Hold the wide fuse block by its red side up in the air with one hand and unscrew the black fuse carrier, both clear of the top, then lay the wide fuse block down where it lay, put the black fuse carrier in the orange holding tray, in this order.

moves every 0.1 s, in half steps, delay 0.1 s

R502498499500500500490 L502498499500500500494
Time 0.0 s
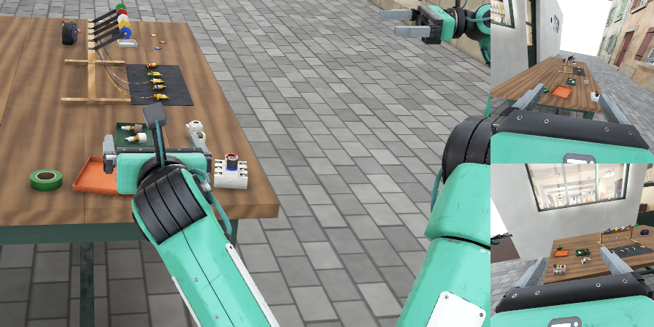C526 R587583613401507492491496600110e697643582 L476600470479507597598501521110e542647363

R486506493504496499500 L505500509495502509500
R465516482512488495500 L510504528486506524488
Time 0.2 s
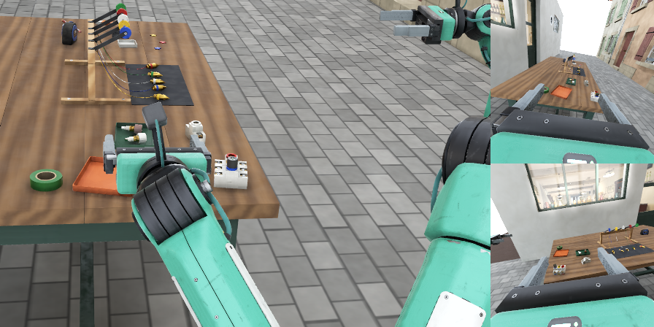C526 R586583613401507491491496600100e697643582 L476600470479508597598501521104e542647363

R439528473516480492500 L513506547479512541500
R418538464524476488500 L517508561472516554494
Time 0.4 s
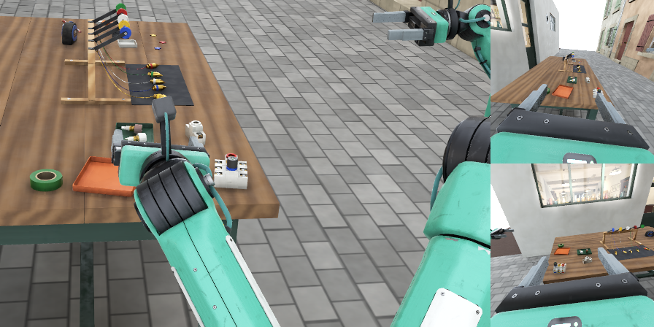C526 R579586610402511484483489598100e691642584 L477601476482513598597519516097e537644363

R410544460528472487500 L521510566469518560500
R410546460530470486500e416486527 L522510567469522560493
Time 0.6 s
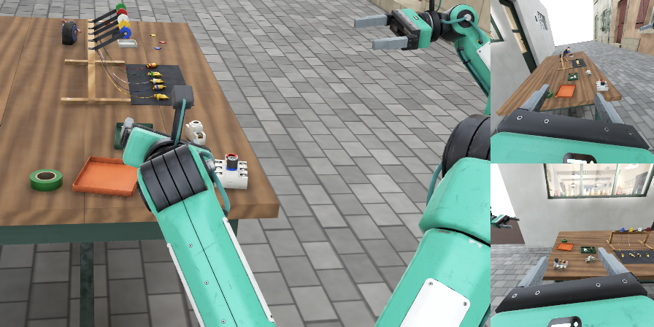C526 R571590607404516478475482595100e688642586 L479602482484518597593536509091e533642363

R413546460531468485500e412482526 L522510567470526558500
R413548460533468483500e409474525 L522510567472528560494
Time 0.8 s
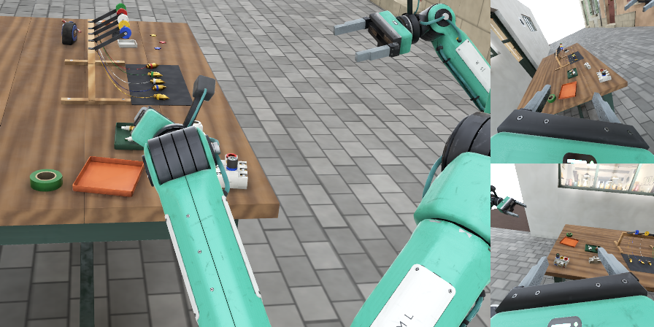C526 R558597601410527466459472587100e675639591 L482603491489528595579561492084e521633365

R414550462533468480500e408470524 L523508566473530559500
R415552463533466480500 L522508565475532557494
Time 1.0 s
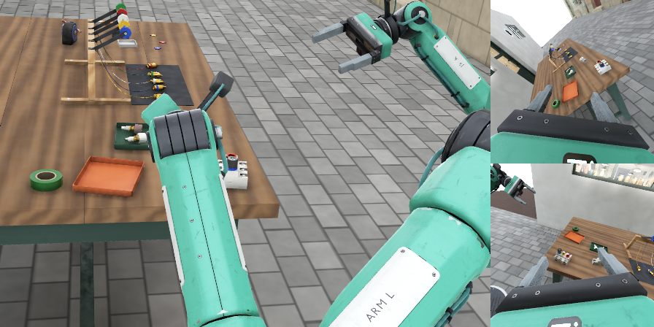C526 R549602597416537460447465577100e665636593 L484605499492535593562575477078e513626368

R415554463535464479500 L522508567476536559500
R418556467533464478500 L522508567477538558493
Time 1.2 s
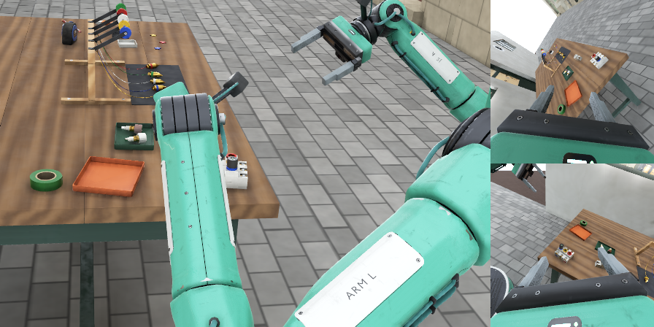C526 R539608593426548454434460564100e654632595 L486606506496542591541584463072e506623374

R421558467534464475500 L523508569478542555500
R424560467532464473500 L525508568479544553494
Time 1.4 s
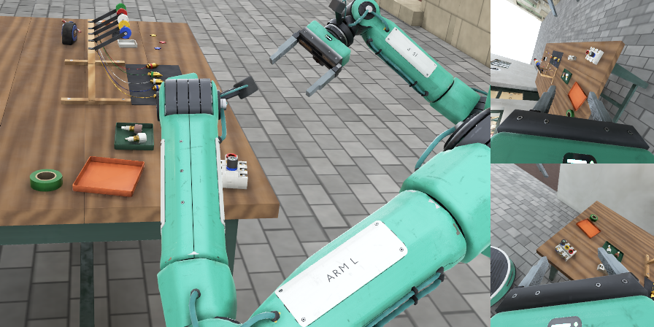C526 R530615589438561451422460549100e643626596 L488608514500549587516586452065e500622384

R428562469533464470500 L525506568481544552500
R429566470533464468500 L523506566482546551493
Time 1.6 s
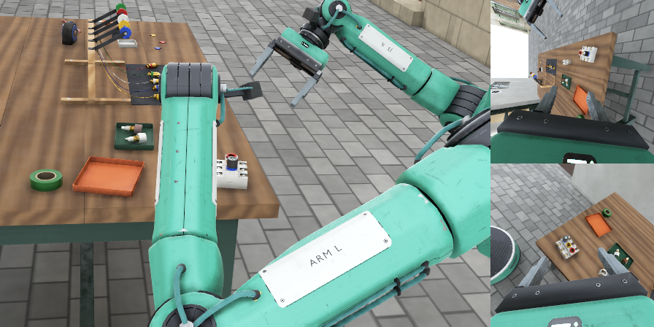C526 R523620587448569450415463537100e637623595 L490609519503554584497584447059e498622389

R434570474530466465500 L523508566484550550500
R442576477528470461500 L523508566485550548494
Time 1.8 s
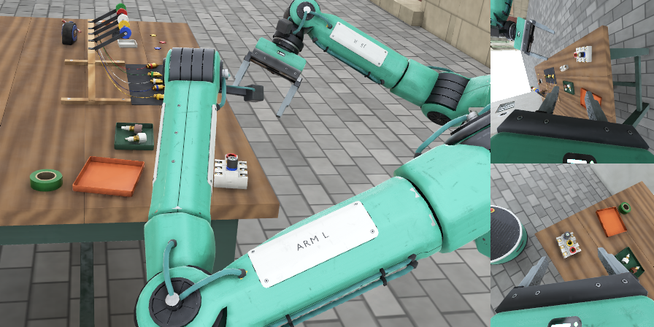C526 R515628584465581453406471520100e624616593 L492610526507560580471578444052e494621399

R459572482526476463500 L525506568486552546500
R477562488520482468500 L525506565487554544494
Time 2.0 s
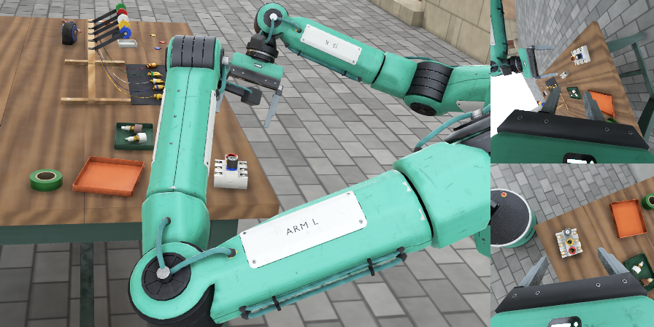C526 R508639581486590460401487504100e606606585 L495611536511567573443565450046e490618414

R492544494514490476500 L523506559491550539500
R500528497509494485500 L519504549493542532500
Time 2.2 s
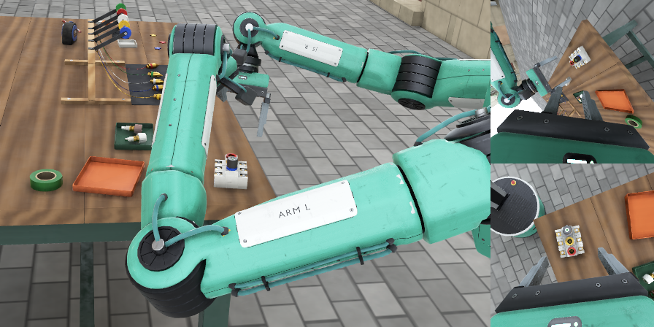C526 R507644580497593464400497499100e600603581 L497612542515571568425553461040e489616423

R502514499505498493500 L514500530495526519500
R504504499503500497500 L507498512498510507500
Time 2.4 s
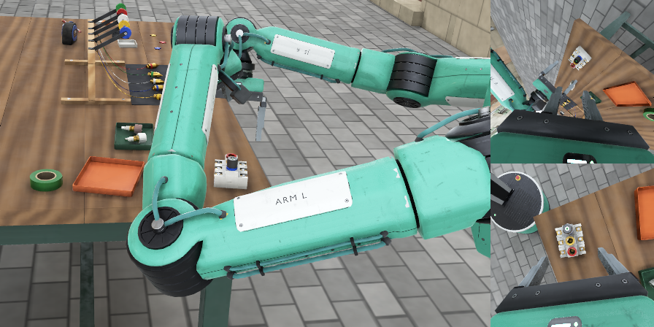C526 R507646580500594465400500498100e598602580 L498613546516574566418547468040e488615427

R503498497
L502498499500500500500
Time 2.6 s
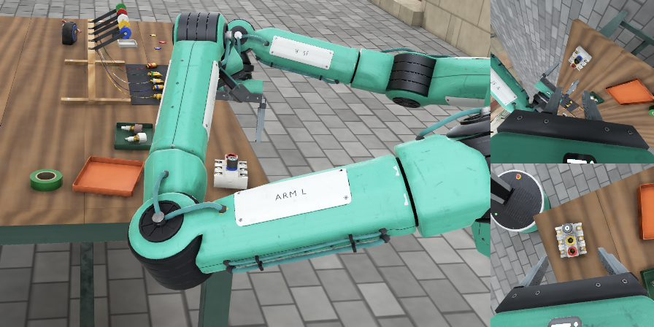C526 R507646580501594466400500498100e598602579 L498613546517574565416545469040e488614429

hold
hold
hold
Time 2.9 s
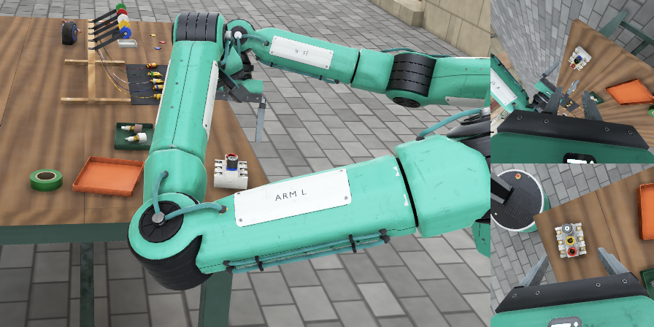C526 R507646580501594466400500498100e598602579 L498613546517574565416545470040e488614429

L504498499
R507496499 L506496498
hold
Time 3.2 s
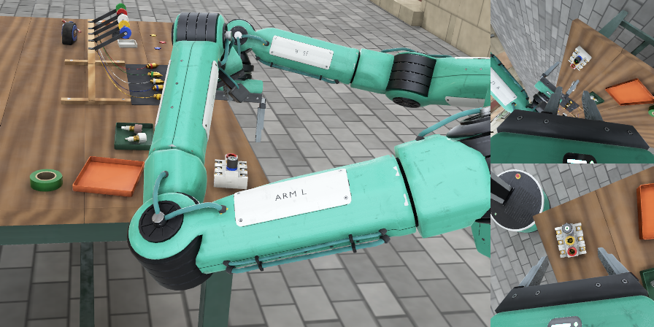C526 R507646580501594466400500498100e598602579 L498613546517574565416545470040e488614429

hold
R504498499
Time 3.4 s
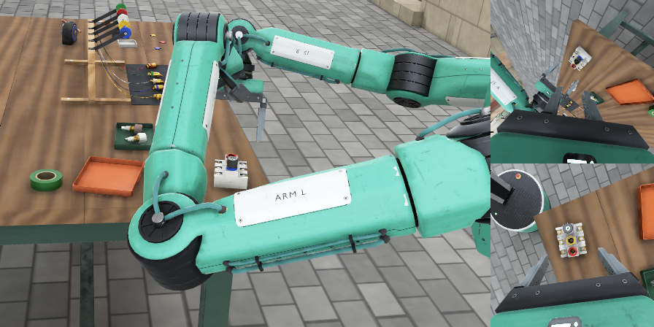C526 R507646580501594466400500498100e598602579 L498612546517574565416545469040e488614429

L503498500
R504502499500500500494
R505518496
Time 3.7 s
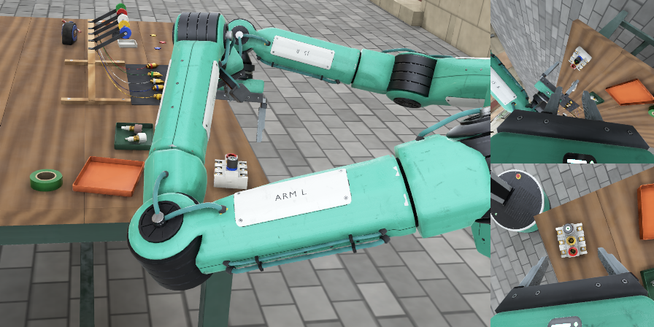C526 R508646580501594466400500498099e598602579 L498612546517574565416546469040e488614429

R504538492500498500500
R502552490
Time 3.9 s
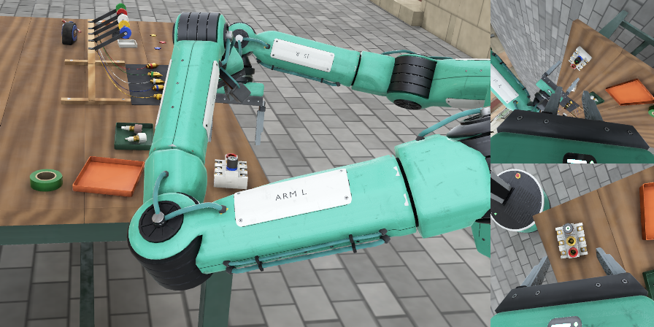C526 R508651579501594466400501498094e598604579 L499612546517574565416545469040e488614429

R502554490498498501494e493528479
R504548492
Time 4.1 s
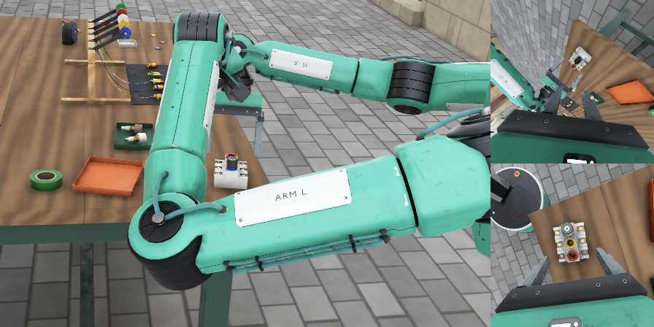C526 R508657578501594466400500497088e598608577 L498612546517574565416546469040e488614429

R503538495501500502496
R503524497
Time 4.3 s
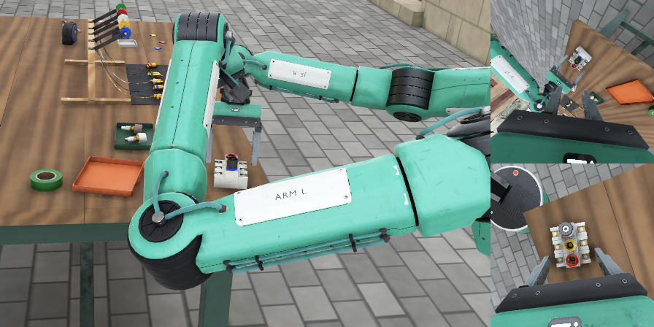C526 R508661577501594466400500497084e598610576 L498612546517574565416546469040e488614429

R504512499
R504504499 L503498500
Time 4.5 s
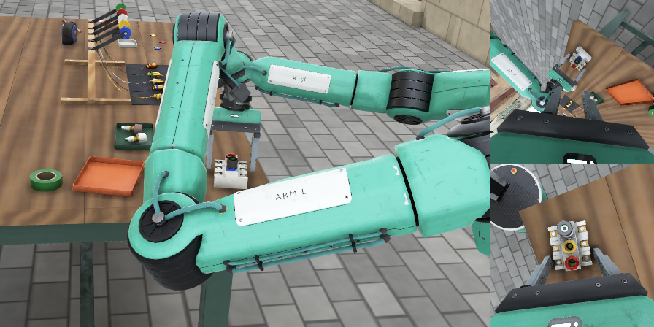C526 R508663577501594466400500497084e599611576 L499612546517574565416546469040e488614429

hold
hold
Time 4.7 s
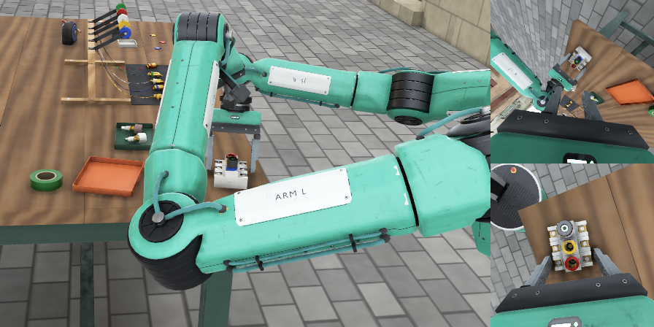C526 R508663577501594466400500497084e599611576 L498612546517574565416546469040e488614429

R503498500500500500474
hold
R503498497
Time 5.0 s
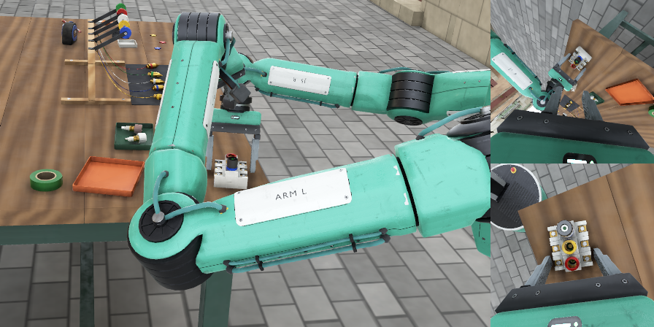C526 R508663577501594466400500497077e599611576 L498612546517574565416546469040e488614429

hold
hold
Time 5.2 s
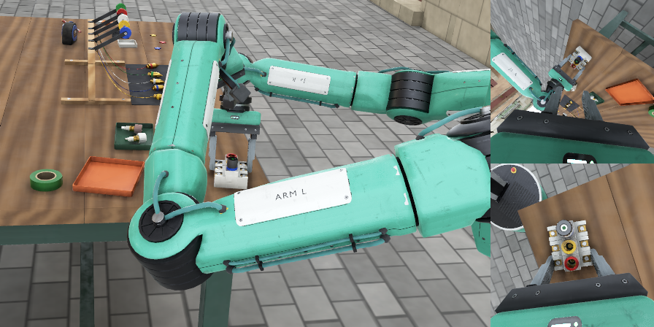C526 R508663577501594466400500497070e599611576 L498612546517574565416546469040e488614429

hold
R507492499500520500500
R512486498498542501500
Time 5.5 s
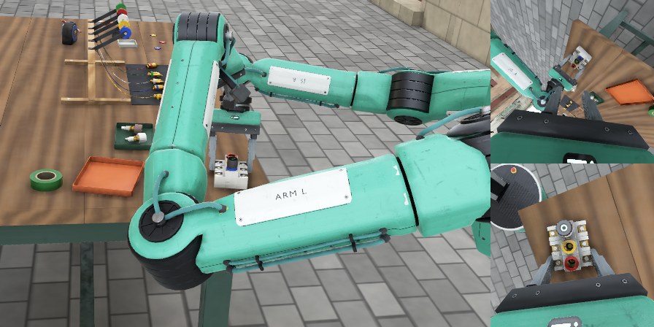C526 R508663577501594466400500497070e599611576 L498612546517574565416546469040e488614429

R514490499500552503500
R513498497498550501500
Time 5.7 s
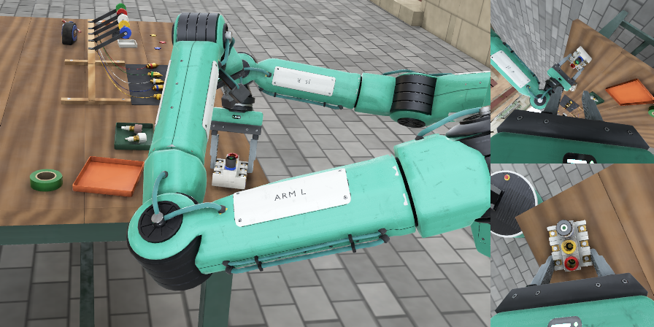C526 R508663577496594467401500512070e603613579 L498613546517574565416546469040e488614429

R510504497498536501500
R506504498498522501510
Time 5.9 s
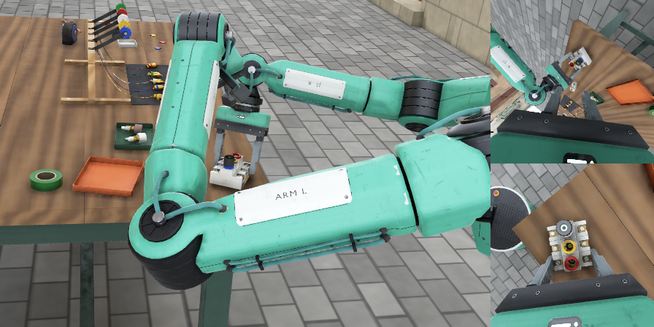C526 R510663577490594468405500531070e608617581 L499612546517574565416545469040e488614429

hold
hold
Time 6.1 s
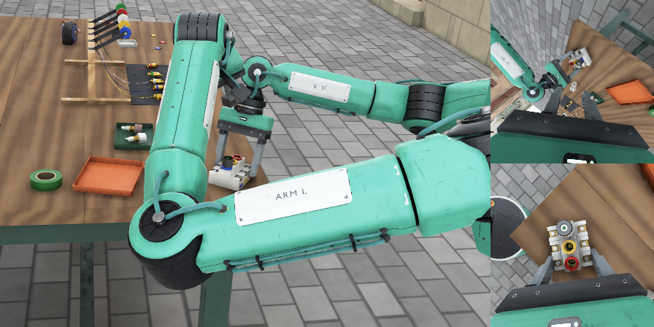C526 R510663576487594469408500540080e610619582 L499612546517574565416546469040e488614429

hold
R504498499498500501500
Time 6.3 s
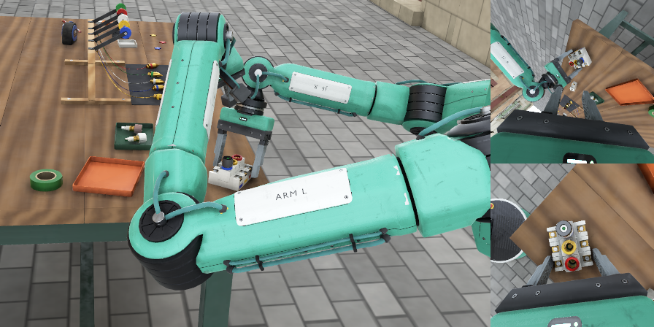C526 R510663576486594469409500540080e610619582 L498612546517574565416545469040e488614429

R503494497487500506500
R503492497472500513500
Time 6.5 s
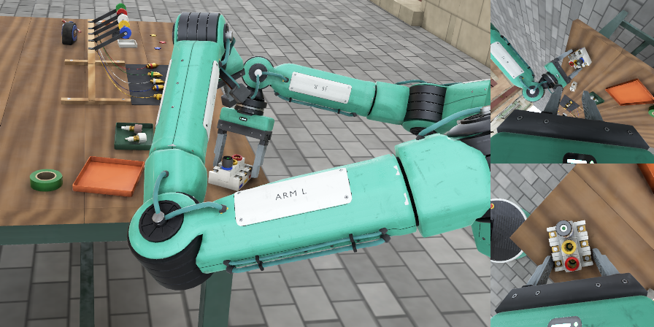C526 R510663576486594468409500540080e610619582 L498613546517574565416546469040e488614429

R503492497460500517500
R502492496454500520500
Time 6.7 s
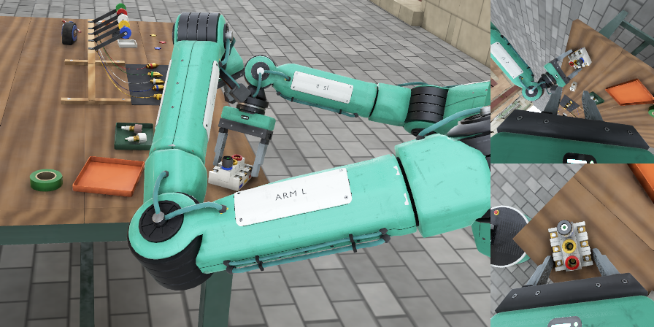C526 R510663576480588456409500541080e613622582 L498612546517574565416546469040e488614429

R501494494453498521500
R501496494453498521500e494526477
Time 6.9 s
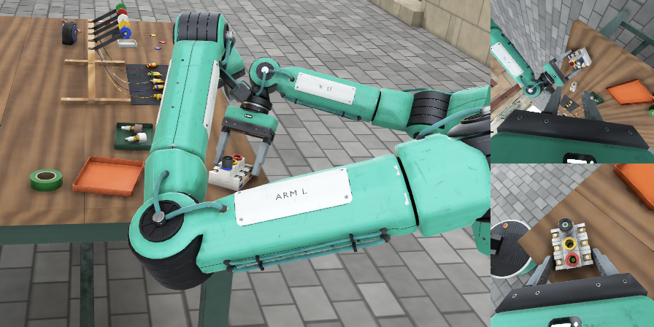C526 R510662576474577441409500541080e614625581 L499612546517574565416545469040e488614429

R501500494458500519500
R501502494467500514500
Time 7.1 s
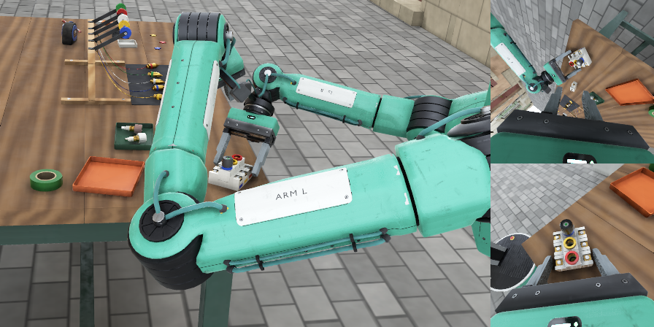C526 R510662575469563429408500540080e613628579 L499613546517574565416545469040e488614429

R502500496479500509500
R502498499488500505478
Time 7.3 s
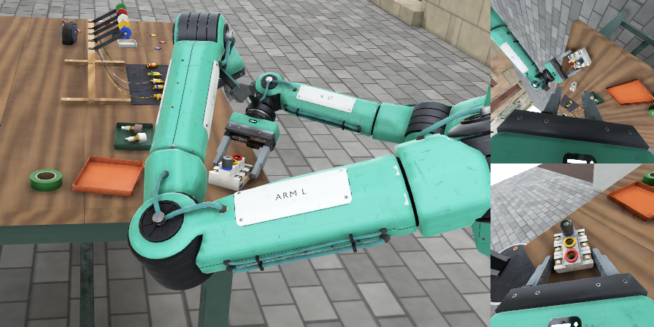C526 R510662575466555424409500540080e613629578 L498612546517574565416545469040e488614429

R503498500
hold
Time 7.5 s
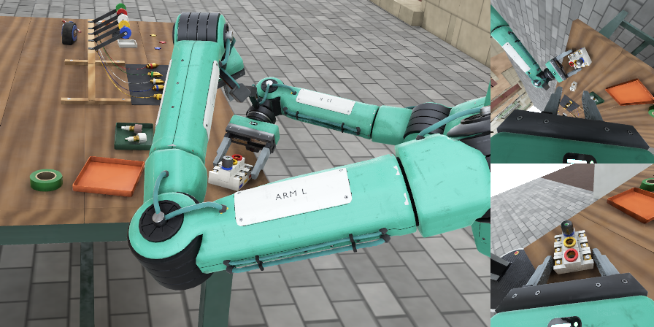C526 R510662575465551421409500541070e612629577 L499612546517574565416545469040e488614429

hold
R504496499
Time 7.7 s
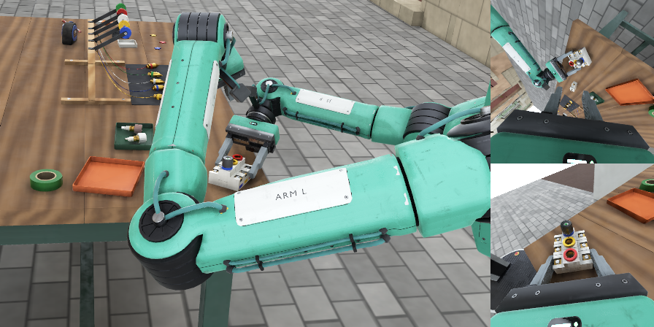C526 R510662575465550421409500540070e612629577 L499612546517574565416545469040e488614429

R504482499 L503498500
R503468497501500502500 L504500502
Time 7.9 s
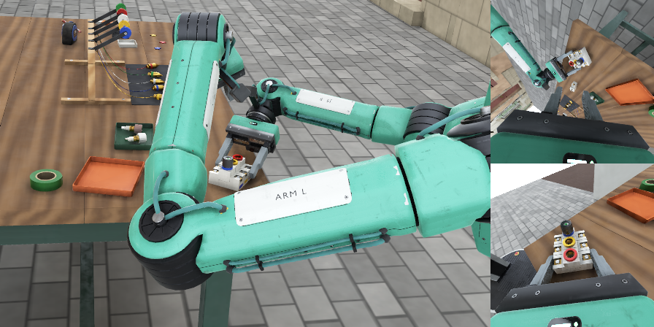C526 R510661575465551421409500541070e613629578 L498613546517574565416546469040e488614429

R503458497508506501500 L505502503
R503456497517512502500 L504504505
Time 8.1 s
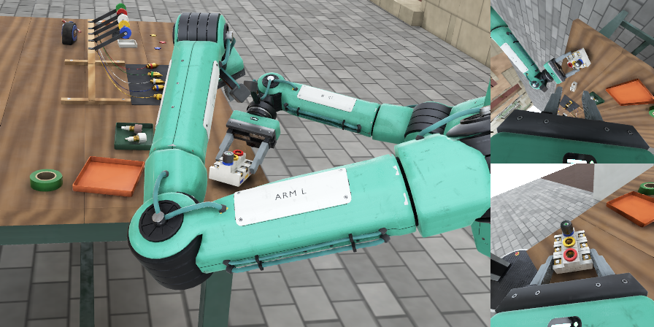C526 R510658575465552422409499541070e613629578 L499613547517574565416546469040e488614429

R503456497523516502500 L505506506
R503458497525518502500 L505508509
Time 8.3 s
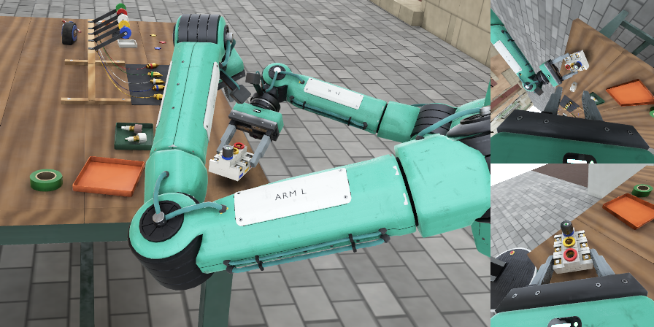C526 R510653575459559431412495547070e619630581 L499614547517574565416546469040e489615430

R505458496528520503500 L505510509e507512515
R505458493528520503500 L505510509
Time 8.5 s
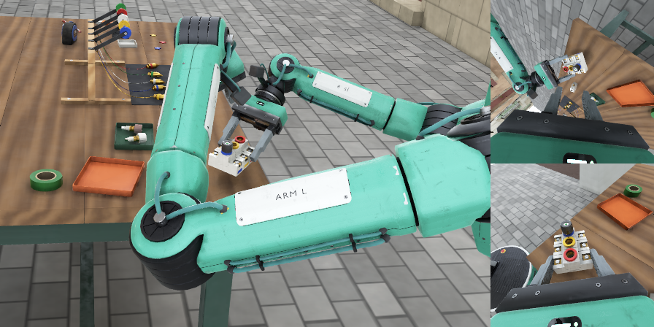C526 R510650575455565438415490551070e621631583 L499615548517574565416546469040e489615430

R506458492528520503500 L506508511
R505458493528520503500 L505508509
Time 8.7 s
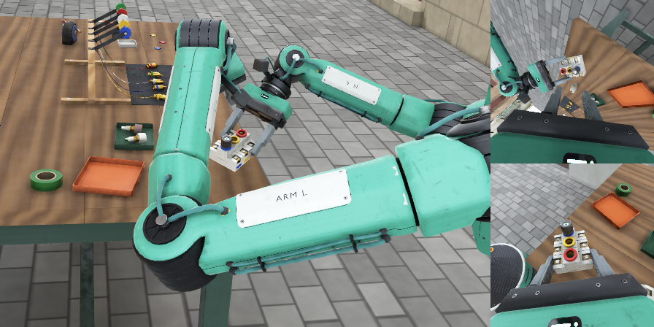C526 R510645574450572453420482558070e626630586 L499616550517574565416546470040e490617432

R506458492528520503500 L505510509
R508458491527518501500e500488510 L505510509
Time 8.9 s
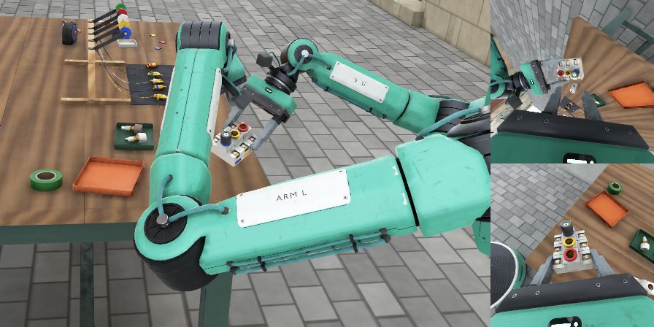C526 R510640573446577465425475561070e628628588 L500618551517574565416546470040e490617432

R508458491528520500500 L505510509
R507460489528520503500 L505510509
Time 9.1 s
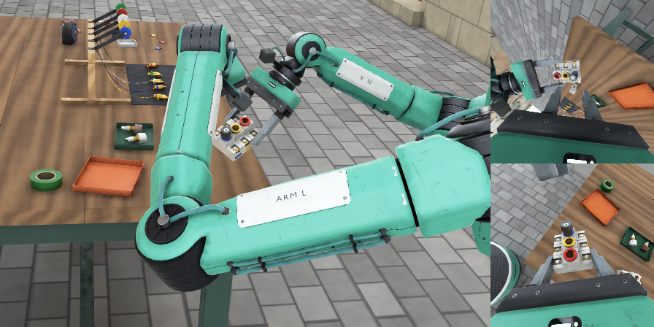C526 R511636572445580478429469564070e628627589 L500619552517574565416545469040e490618433

R508462491524516504500 L504508507
R509470492518512500500 L505504506
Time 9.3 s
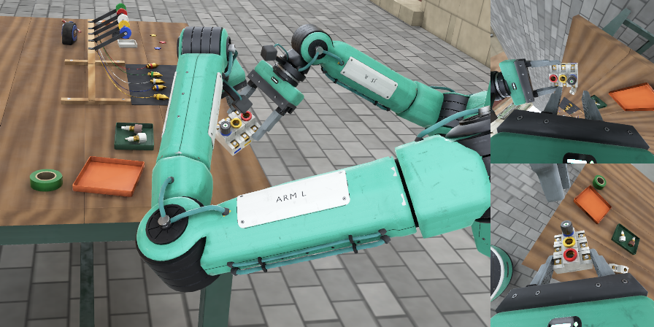C526 R512633571443581489434462565070e627625590 L500620553517574565416546470040e491618434

R506480495513508500500 L504502505
R503488495507504502500
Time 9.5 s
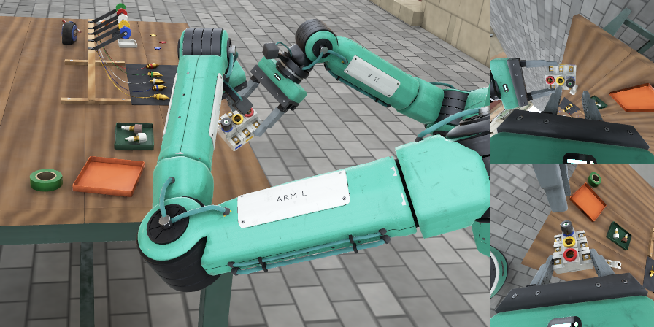C526 R512631571443582496436459565070e626623590 L500621554517574565416546470040e491619434

R503492497504502502500 L503500500
hold
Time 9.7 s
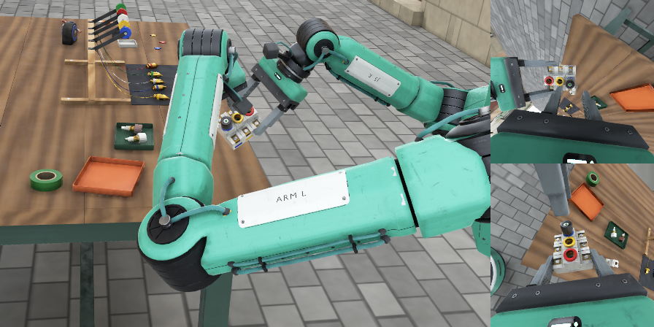C526 R512630571442582498437457565070e626623591 L500621554517574565416546469040e491619434

hold
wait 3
R502498499
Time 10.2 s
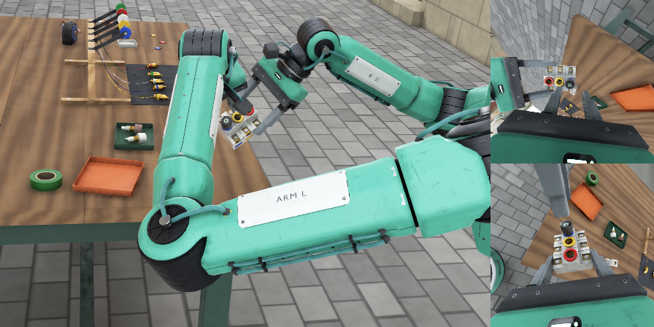C526 R512630571442582498437457565070e626623591 L500621554517574565416546469040e491619434

hold
hold
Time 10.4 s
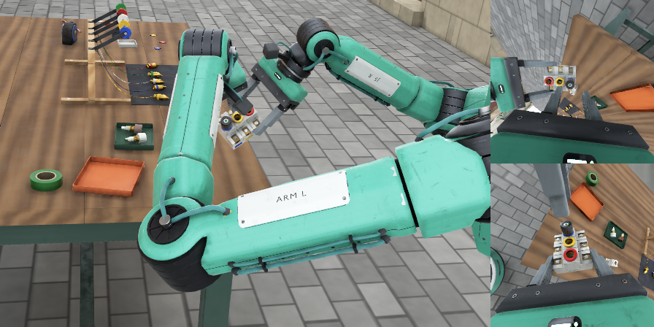C526 R512630570442582498437457565070e626623591 L501621554517574565416546469040e491619434

hold
L509506508498500501496
L518518519498498504500
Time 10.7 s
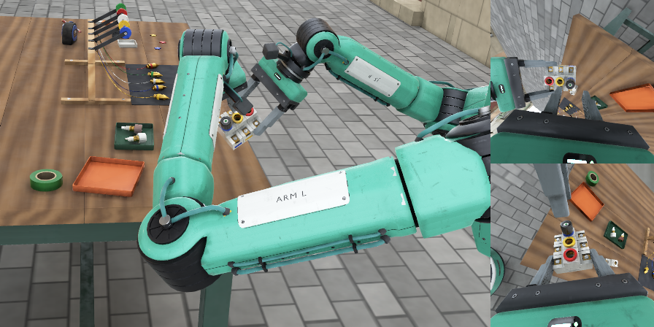C526 R512630570442582498437457565070e626623590 L501621554517574565416545469040e491619435

L519524526
L513526525
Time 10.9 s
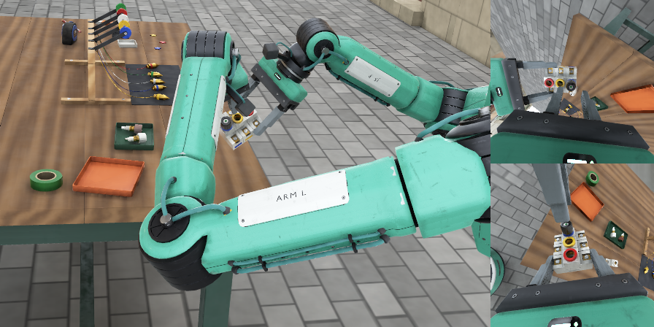C526 R512630570442582498437457565070e626623590 L503624556515575564416544469036e492620437

L507520518
R502496499 L506512511
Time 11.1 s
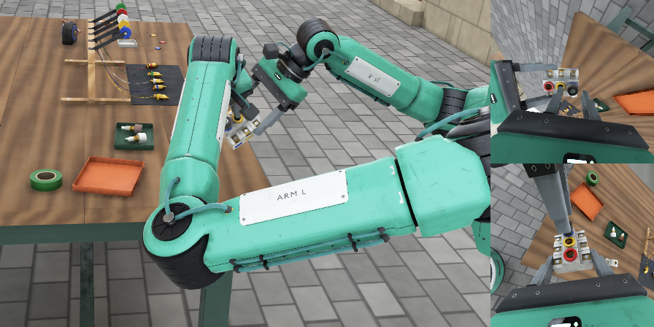C526 R512630571442582498437457565070e626623590 L503627559515575564416544468036e493621439

hold
hold
